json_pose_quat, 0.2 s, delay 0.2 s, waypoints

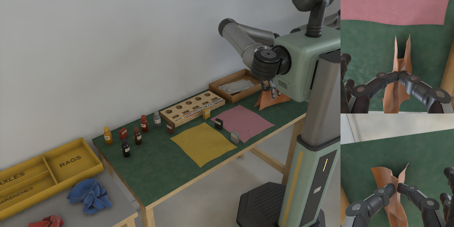R 362 -260 119, 0 1 -100, -100 -9 0, 0, tips 0 -11 146, 23 78 145, 0 5 147, -23 77 145. L 350 -69 139, 1 0 -100, 99 11 1, 0, tips 0 10 143, 23 -78 145, 0 -3 142, -23 -77 145. Base. Camera -824 1104 1083, 75 -34 -57, -45 -89 -6
{"right": {"position": [0.362, -0.260, 0.119], "rotation": [0.003, -0.740, 0.673, 0.002], "gripper": 0.000, "thumb": [0.000, -0.011, 0.146], "index": [0.023, 0.078, 0.145], "middle": [0.000, 0.005, 0.147], "ring": [-0.023, 0.077, 0.145]}, "left": {"position": [0.350, -0.069, 0.139], "rotation": [0.002, 0.668, 0.744, 0.003], "gripper": 0.000, "thumb": [0.000, 0.010, 0.143], "index": [0.023, -0.078, 0.145], "middle": [0.000, -0.003, 0.142], "ring": [-0.023, -0.077, 0.145]}, "base": [0.000, 0.000, 0.000]}

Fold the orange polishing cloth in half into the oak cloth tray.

{"right": {"position": [0.373, -0.256, 0.161], "rotation": [-0.003, -0.728, 0.686, 0.005], "thumb": [0.000, 0.023, 0.123], "index": [0.023, 0.079, 0.144], "middle": [0.000, -0.042, 0.106], "ring": [-0.023, 0.078, 0.145]}, "left": {"position": [0.356, -0.067, 0.173], "rotation": [-0.001, 0.674, 0.739, 0.001], "thumb": [0.000, -0.017, 0.126], "middle": [0.000, 0.030, 0.117], "ring": [-0.023, -0.077, 0.146]}, "base": [0.000, -0.001, -0.001]}
